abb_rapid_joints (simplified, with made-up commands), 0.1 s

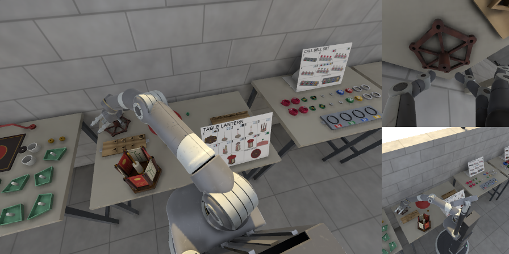R joints -20 75 18 52 -33 28 -83, 816 422 844, 43 29 -86, -47 88 6, 45, tips 0 -35 176, 30 119 162, 0 33 178, -30 124 157. Torso joints 821. Base. Camera 9 133 1681, 55 -19 -81, -33 -95 0
MoveAbsJ [-20.1,74.7,18.1,52.4,-32.9,28.4,-83.2], v10, fine, tool0;
g_MoveTo 44.6;
Set_thumb [0.0,-34.9,175.6];
Set_index [30.3,118.6,162.4];
Set_middle [0.0,33.0,177.9];
Set_ring [-30.3,124.1,157.5];
Set_torso [821.3];
Set_base [0.0,0.0,0.0];

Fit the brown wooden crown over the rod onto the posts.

MoveAbsJ [-20.3,77.0,17.9,51.0,-32.9,27.4,-83.0], v150, fine, tool0;
g_MoveTo 44.8;
Set_thumb [0.0,-35.0,175.5];
Set_index [30.3,123.2,158.7];
Set_middle [0.0,33.0,177.8];
Set_ring [-30.3,123.7,157.7];
